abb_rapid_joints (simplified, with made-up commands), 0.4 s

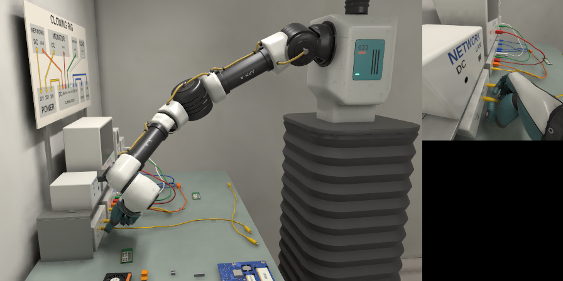R joints -21 63 51 -144 86 -4, 32 -727 35, -15 -56 -81, -98 18 6, 8, tips 18 31 107, 18 64 108, 7 43 74, -10 40 66, -21 39 59. Torso joints 444. Base. Camera 942 -571 470, -97 14 -21, 15 99 0
MoveAbsJ [-20.8,63.3,51.5,-144.3,85.6,-3.5], v10, fine, tool0;
g_MoveTo 8.0;
Set_thumb [17.5,30.5,106.8];
Set_index [17.7,63.7,108.2];
Set_middle [6.5,43.4,74.1];
Set_ring [-9.8,40.3,65.6];
Set_little [-21.5,39.4,59.4];
Set_torso [443.9];
Set_base [0.0,0.0,0.0];

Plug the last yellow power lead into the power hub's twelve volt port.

MoveAbsJ [-35.2,71.1,65.8,-128.5,86.5,5.9], v200, fine, tool0;
g_MoveTo 7.7;
Set_thumb [17.6,30.7,106.8];
Set_index [17.3,63.8,108.2];
Set_middle [6.5,43.5,74.3];
Set_ring [-9.8,40.4,65.8];
Set_little [-21.2,39.3,58.8];
Set_base [0.0,-0.3,0.0];
